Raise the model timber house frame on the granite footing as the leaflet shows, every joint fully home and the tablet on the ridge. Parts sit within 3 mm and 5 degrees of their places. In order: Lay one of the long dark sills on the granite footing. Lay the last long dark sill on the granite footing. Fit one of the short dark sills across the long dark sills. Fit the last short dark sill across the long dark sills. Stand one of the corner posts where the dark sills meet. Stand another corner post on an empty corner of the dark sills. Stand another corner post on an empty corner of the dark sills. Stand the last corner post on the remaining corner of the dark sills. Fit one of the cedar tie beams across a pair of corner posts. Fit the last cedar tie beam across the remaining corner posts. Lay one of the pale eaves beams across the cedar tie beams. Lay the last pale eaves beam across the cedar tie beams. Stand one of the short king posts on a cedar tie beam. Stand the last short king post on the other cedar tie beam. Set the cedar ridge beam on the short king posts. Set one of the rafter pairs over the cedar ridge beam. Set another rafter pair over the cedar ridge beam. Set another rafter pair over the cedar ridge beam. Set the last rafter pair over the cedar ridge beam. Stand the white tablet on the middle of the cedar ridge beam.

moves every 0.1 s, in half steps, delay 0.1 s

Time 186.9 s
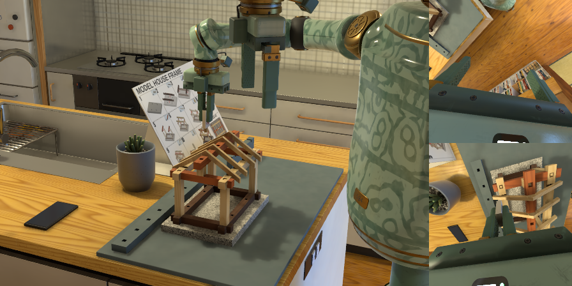C520 R494615621499600499591501459009e558564658 L515559478500600500521500402110e566506428

R531466407
R528484414
R520508437
R513528462
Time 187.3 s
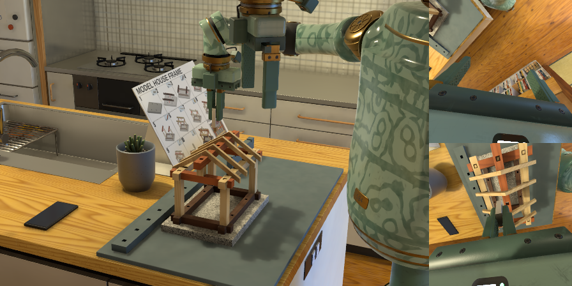C520 R500610603500600500591500459009e552567654 L515559478500600500521500402110e566506428

R506530483
R504516495
hold
R500500500
